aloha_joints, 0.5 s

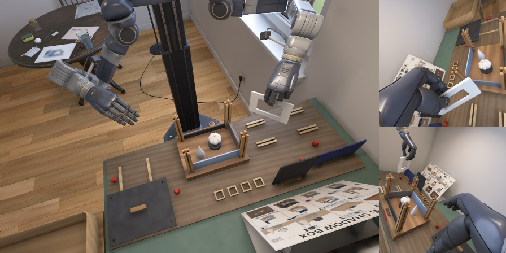R joints 77 47 -42 110 92 -94 -17, 410 -274 1157, 13 39 -91, 78 53 34, 96, tips 15 -12 123, 21 106 124, 4 106 125, -13 107 122, -28 104 102. L joints 58 90 -76 87 102 -69 -20, 533 216 1147, 0 0 -100, -65 76 0, 0, tips 15 -39 124, 24 -54 125, 7 -54 125, -10 -42 56, -22 -41 51. Torso joints 665. Base. Camera 953 -127 1708, -59 7 -80, 27 95 -12
[1.008, 1.578, -1.328, 1.527, 1.786, -1.199, -0.357, 0.01, 0.015, -0.039, 0.124, 0.024, -0.054, 0.125, 0.007, -0.054, 0.125, -0.010, -0.042, 0.056, -0.022, -0.041, 0.051, 1.352, 0.827, -0.729, 1.926, 1.600, -1.636, -0.298, 1.00, 0.015, -0.012, 0.123, 0.021, 0.106, 0.124, 0.004, 0.106, 0.125, -0.013, 0.107, 0.122, -0.028, 0.104, 0.102, 0.665, 0.000, 0.000, 0.000]

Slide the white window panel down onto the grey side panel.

[0.852, 1.622, -1.230, 1.427, 1.947, -1.379, -0.607, 0.00, 0.016, -0.051, 0.120, 0.023, -0.049, 0.123, 0.006, -0.049, 0.122, -0.010, -0.042, 0.057, -0.021, -0.041, 0.052, 1.359, 0.816, -0.738, 1.927, 1.595, -1.634, -0.308, 1.00, 0.015, -0.012, 0.123, 0.021, 0.106, 0.124, 0.004, 0.106, 0.125, -0.013, 0.107, 0.122, -0.028, 0.104, 0.102, 0.669, 0.000, 0.000, 0.000]
